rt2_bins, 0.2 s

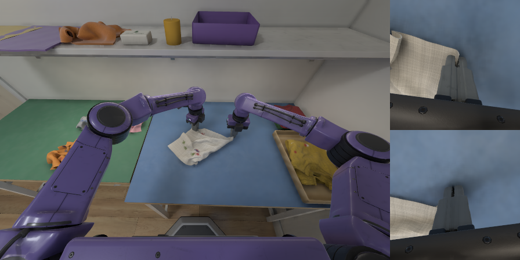R 550 -201 13, 0 1 -100, -8 -100 -1, 2. L 595 -2 14, 0 0 -100, 84 -54 0, 4. Base. Head 0 50. Camera 126 0 556, 64 0 -77, 0 -100 0

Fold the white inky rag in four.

0 128 128 128 128 128 128 255 128 128 128 128 128 128 255 128 128 128 128 128
